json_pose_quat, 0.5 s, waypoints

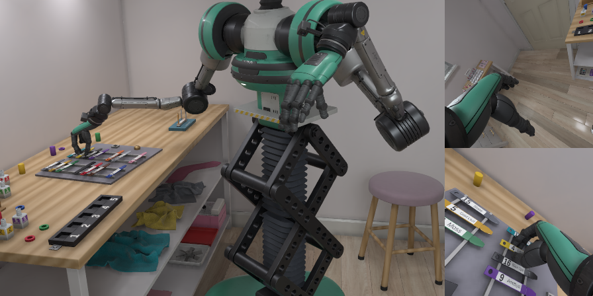R 401 -644 25, 2 -3 -100, 53 -85 4, 9, tips 15 34 125, 24 58 126, 7 59 126, -10 41 64, -21 39 58. L 322 404 333, 0 0 -100, -100 0 0, 96, tips 15 12 123, 21 -106 124, 4 -106 125, -13 -107 122, -28 -104 102. Base. Camera 1012 1027 576, -58 -75 -31, -79 62 -4
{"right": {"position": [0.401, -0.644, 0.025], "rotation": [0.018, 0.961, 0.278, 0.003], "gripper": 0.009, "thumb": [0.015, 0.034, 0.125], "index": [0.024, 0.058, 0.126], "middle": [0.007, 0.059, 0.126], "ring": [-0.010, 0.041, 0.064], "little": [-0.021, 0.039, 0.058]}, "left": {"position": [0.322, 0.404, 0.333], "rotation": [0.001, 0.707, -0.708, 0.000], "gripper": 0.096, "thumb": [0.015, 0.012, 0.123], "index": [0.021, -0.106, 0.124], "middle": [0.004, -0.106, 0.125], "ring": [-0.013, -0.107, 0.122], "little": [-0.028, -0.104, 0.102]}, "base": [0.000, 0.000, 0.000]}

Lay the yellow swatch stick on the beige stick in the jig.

{"right": {"position": [0.387, -0.645, 0.065], "rotation": [0.019, 0.962, 0.274, 0.003], "gripper": 0.000, "thumb": [0.017, 0.054, 0.118], "index": [0.022, 0.049, 0.122], "middle": [0.005, 0.051, 0.122], "ring": [-0.010, 0.040, 0.058], "little": [-0.021, 0.039, 0.053]}, "left": {"position": [0.322, 0.404, 0.332], "rotation": [0.001, 0.707, -0.707, 0.000]}}
